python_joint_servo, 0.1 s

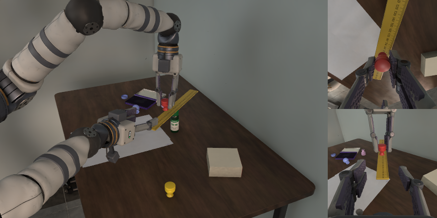R joints 113 -11 83 84 28 14 -116, 362 352 149, 13 96 -23, 99 -14 0, 62. L joints 159 10 -60 79 41 -81 -151, 379 486 146, 2 -18 -98, 99 12 0, 26. Torso joints 369. Camera 704 -320 589, -33 81 -48, 93 38 -1
right.servo_j([1.968, -0.186, 1.447, 1.471, 0.486, 0.247, -2.022])
right.gripper.move(0.062)
left.servo_j([2.781, 0.168, -1.047, 1.387, 0.707, -1.406, -2.636])
left.gripper.move(0.026)
torso.move(0.369)

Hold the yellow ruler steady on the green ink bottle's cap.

right.servo_j([1.963, -0.206, 1.444, 1.441, 0.480, 0.230, -2.021])
right.gripper.move(0.061)
left.servo_j([2.773, 0.181, -1.044, 1.377, 0.708, -1.394, -2.638])
left.gripper.move(0.022)
